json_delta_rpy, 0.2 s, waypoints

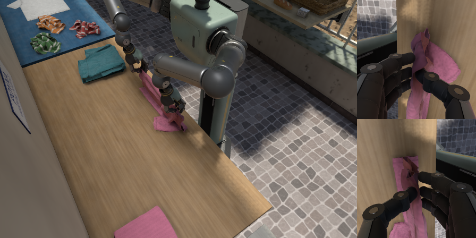R 316 -179 1000, -29 0 -96, -96 1 29, 0, tips 0 -7 142, 23 11 146, 0 11 145, -23 11 147. L 319 177 1000, -29 1 -96, 96 -1 -29, 0, tips 0 7 142, 23 -11 146, 0 -11 145, -23 -11 147. Base. Camera 754 855 1898, -35 -53 -77, -83 56 -1

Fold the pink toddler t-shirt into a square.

{"right": {"position": {"x": -7.2, "y": 0.0, "z": 4.0}, "rotation": {"roll": 0.0, "pitch": 0.4, "yaw": 0.0}, "thumb": {"thumb_x": 0.0, "thumb_y": 10.9, "thumb_z": -5.6}, "index": {"index_x": 0.0, "index_y": 0.3, "index_z": 0.1}, "middle": {"middle_x": 0.0, "middle_y": -15.4, "middle_z": -7.7}, "ring": {"ring_x": 0.0, "ring_y": 0.3, "ring_z": 0.1}}, "left": {"position": {"x": -8.9, "y": 1.2, "z": 4.0}, "rotation": {"roll": 0.0, "pitch": 0.3, "yaw": 0.0}, "thumb": {"thumb_x": 0.0, "thumb_y": -10.4, "thumb_z": -5.4}, "index": {"index_x": 0.0, "index_y": -0.3, "index_z": 0.1}, "middle": {"middle_x": 0.0, "middle_y": 15.1, "middle_z": -6.9}, "ring": {"ring_x": 0.0, "ring_y": 0.1, "ring_z": -0.1}}, "base": {"forward": -0.6, "left": 0.0, "turn_left": 0.0}}
